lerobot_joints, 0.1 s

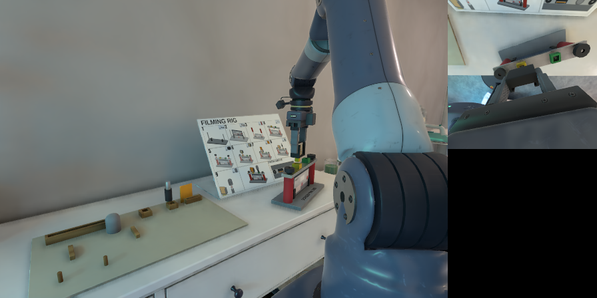R joints 41 37 70 1 72 -57, 449 -333 1095, 1 0 -100, 28 -96 0, 55. Torso joints 585. Base. Camera -45 331 1263, 79 -58 -21, -59 -80 -1
{"j1.pos": 40.8, "j2.pos": 37.5, "j3.pos": 69.8, "j4.pos": 0.7, "j5.pos": 72.4, "j6.pos": -57.4, "grip.pos": 50, "t1.pos": 584.6, "forward.pos": 0.0, "left.pos": 0.0, "turn_left.pos": 0.0}

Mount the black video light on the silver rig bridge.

{"j1.pos": 40.8, "j2.pos": 37.9, "j3.pos": 70.1, "j4.pos": 0.9, "j5.pos": 71.9, "j6.pos": -57.5, "grip.pos": 41, "t1.pos": 584.6, "forward.pos": 0.0, "left.pos": 0.0, "turn_left.pos": 0.0}
